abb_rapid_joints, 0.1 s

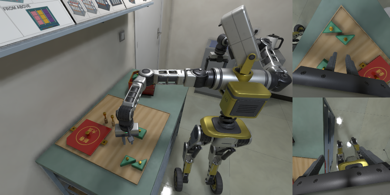R joints 110 5 -77 106 -67 98 -75, 274 52 1153, 0 0 -100, 0 -100 0, 110. L joints 93 90 92 80 89 86 19, -247 592 982, 0 0 -100, -14 99 0, 28. Torso joints 459. Base. Camera -727 479 1664, 78 4 -62, 6 -100 2
T_ROB_R: MoveAbsJ [109.5,4.8,-77.4,105.9,-67.2,97.5,-75.2], vmax, fine, tool0;
T_ROB_R: g_MoveTo 110.0;
T_ROB_L: MoveAbsJ [92.5,89.8,91.6,79.7,89.2,86.2,18.7], vmax, fine, tool0;
T_ROB_L: g_MoveTo 27.7;
Set_torso [458.5];
Set_base [0.0,0.0,0.0];

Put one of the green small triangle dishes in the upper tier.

T_ROB_R: MoveAbsJ [109.5,4.8,-77.5,105.9,-67.2,97.6,-75.2], vmax, fine, tool0;
T_ROB_L: MoveAbsJ [94.7,96.8,93.1,71.2,88.1,82.2,26.7], vmax, fine, tool0;
